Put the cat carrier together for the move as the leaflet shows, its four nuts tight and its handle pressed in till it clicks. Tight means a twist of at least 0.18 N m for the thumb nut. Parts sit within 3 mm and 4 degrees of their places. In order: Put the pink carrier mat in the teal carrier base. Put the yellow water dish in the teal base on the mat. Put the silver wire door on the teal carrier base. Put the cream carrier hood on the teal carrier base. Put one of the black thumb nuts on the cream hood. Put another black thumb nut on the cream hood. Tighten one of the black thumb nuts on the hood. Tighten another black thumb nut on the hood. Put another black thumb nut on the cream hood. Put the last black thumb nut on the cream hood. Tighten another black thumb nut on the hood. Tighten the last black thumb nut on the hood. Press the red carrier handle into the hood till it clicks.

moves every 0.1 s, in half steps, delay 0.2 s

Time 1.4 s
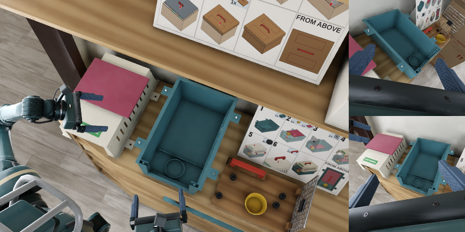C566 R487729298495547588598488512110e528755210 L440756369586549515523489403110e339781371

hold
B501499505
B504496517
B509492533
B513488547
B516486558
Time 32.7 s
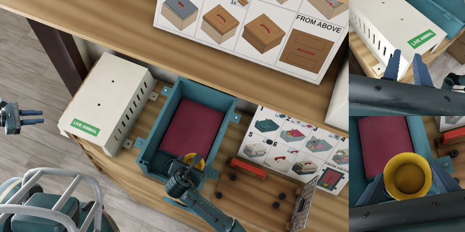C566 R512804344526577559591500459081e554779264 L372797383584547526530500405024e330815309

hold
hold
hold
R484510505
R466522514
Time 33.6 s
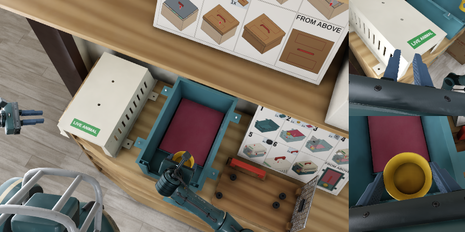C566 R502810347525577559592500461081e548786273 L372797383584547526530500405024e330815309

R490572502
R498572499
R500558500
R500540500
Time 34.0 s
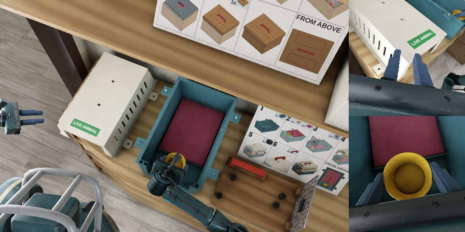C566 R498825349525577559592500461081e545793272 L372797383584547526530500405024e330815309

R498528499
R499520497
R501514498
R500512500
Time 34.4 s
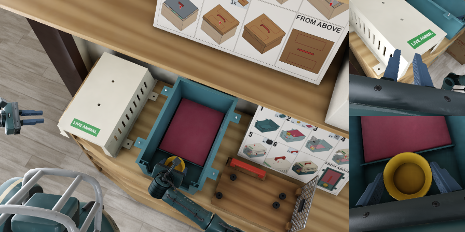C566 R498834349525577559592500461081e544795270 L372797383584547526530500405024e330815309

hold
hold
hold
R501502498
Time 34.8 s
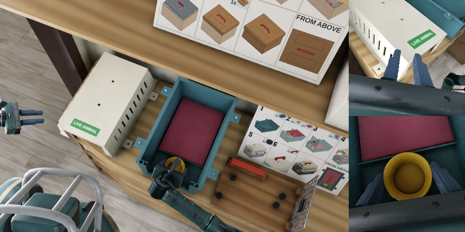C566 R498836349525576559592500461081e544796270 L372797383584547526530500405024e330815309

R501504498
R501506498
R500500500
hold
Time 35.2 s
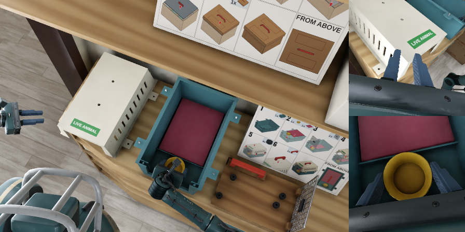C566 R498836349525576560592500461081e544796270 L372797383584547526530500405024e330815309

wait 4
R501500498500500500517
hold
hold
hold
